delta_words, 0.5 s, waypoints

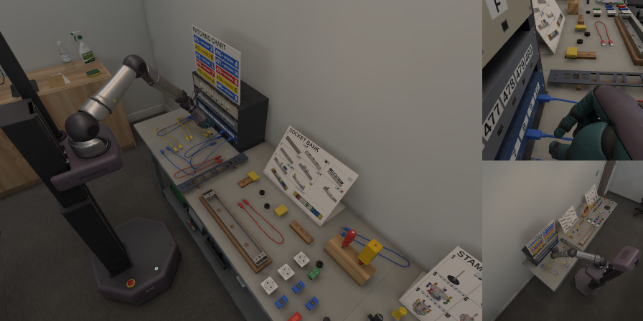R -153 934 1252, 55 80 26, 43 0 -90, 0, tips 15 36 125, 16 56 126, 6 43 74, -10 41 66, -21 39 59. Base. Camera 1842, 2 70 71, 100 -2 0

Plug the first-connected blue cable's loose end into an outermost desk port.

R left 1 down 69 away 4 tipaway 0t500502499i500499500m500501499r500500499l501500499 B500500500
